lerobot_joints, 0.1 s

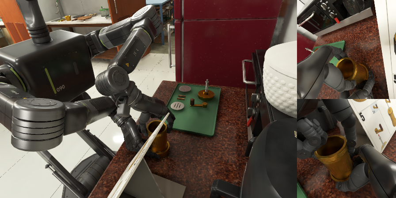R joints 99 7 -120 114 -145 100 15, 490 -8 15, 66 36 -65, 48 -88 0, 47, tips 16 4 125, 15 87 125, 6 45 62, -10 42 56, -22 42 51. L joints 114 4 -108 91 79 -96 127, 498 -4 93, 0 0 -100, -74 -67 0, 56, tips 15 -12 124, 24 -82 125, 6 -83 125, -10 -42 56, -22 -42 51. Torso joints 236. Base. Camera 736 -359 513, -48 67 -57, 85 52 -10
{"right_j1.pos": 99.4, "right_j2.pos": 7.5, "right_j3.pos": -120.0, "right_j4.pos": 114.4, "right_j5.pos": -144.8, "right_j6.pos": 100.2, "right_j7.pos": 15.0, "right_grip.pos": 49, "right_thumb_x.pos": 15.7, "right_thumb_y.pos": 4.3, "right_thumb_z.pos": 124.5, "right_index_x.pos": 15.2, "right_index_y.pos": 87.2, "right_index_z.pos": 125.4, "right_middle_x.pos": 6.0, "right_middle_y.pos": 44.8, "right_middle_z.pos": 62.4, "right_ring_x.pos": -10.1, "right_ring_y.pos": 42.4, "right_ring_z.pos": 55.8, "right_little_x.pos": -22.0, "right_little_y.pos": 42.0, "right_little_z.pos": 50.7, "left_j1.pos": 114.3, "left_j2.pos": 3.7, "left_j3.pos": -107.7, "left_j4.pos": 91.4, "left_j5.pos": 79.5, "left_j6.pos": -96.0, "left_j7.pos": 127.2, "left_grip.pos": 58, "left_thumb_x.pos": 15.4, "left_thumb_y.pos": -11.6, "left_thumb_z.pos": 124.3, "left_index_x.pos": 23.7, "left_index_y.pos": -82.3, "left_index_z.pos": 125.2, "left_middle_x.pos": 6.5, "left_middle_y.pos": -82.5, "left_middle_z.pos": 125.1, "left_ring_x.pos": -10.0, "left_ring_y.pos": -42.1, "left_ring_z.pos": 56.1, "left_little_x.pos": -21.9, "left_little_y.pos": -41.7, "left_little_z.pos": 50.6, "t1.pos": 235.7, "forward.pos": 0.0, "left.pos": 0.0, "turn_left.pos": 0.0}

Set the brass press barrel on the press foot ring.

{"right_j1.pos": 99.3, "right_j2.pos": 7.5, "right_j3.pos": -120.1, "right_j4.pos": 114.4, "right_j5.pos": -144.9, "right_j6.pos": 100.1, "right_j7.pos": 15.0, "right_grip.pos": 33, "right_thumb_x.pos": 16.0, "right_thumb_y.pos": 14.5, "right_thumb_z.pos": 124.6, "right_index_x.pos": 16.0, "right_index_y.pos": 77.1, "right_index_z.pos": 125.4, "right_middle_x.pos": 6.0, "right_middle_y.pos": 44.8, "right_middle_z.pos": 62.3, "right_ring_x.pos": -10.6, "right_ring_y.pos": 41.9, "right_ring_z.pos": 56.4, "right_little_x.pos": -21.2, "right_little_y.pos": 41.2, "right_little_z.pos": 51.3, "left_j1.pos": 115.3, "left_j2.pos": 12.6, "left_j3.pos": -108.1, "left_j4.pos": 102.6, "left_j5.pos": 69.9, "left_j6.pos": -81.2, "left_j7.pos": 107.0, "left_grip.pos": 42, "left_thumb_x.pos": 16.2, "left_thumb_y.pos": -28.4, "left_thumb_z.pos": 122.4, "left_index_x.pos": 22.9, "left_index_y.pos": -74.1, "left_index_z.pos": 124.6, "left_middle_x.pos": 6.5, "left_middle_y.pos": -73.7, "left_middle_z.pos": 123.5, "left_ring_x.pos": -10.1, "left_ring_y.pos": -42.3, "left_ring_z.pos": 56.0, "left_little_x.pos": -21.5, "left_little_y.pos": -41.7, "left_little_z.pos": 50.5, "t1.pos": 236.2, "forward.pos": 0.0, "left.pos": 0.0, "turn_left.pos": 0.0}
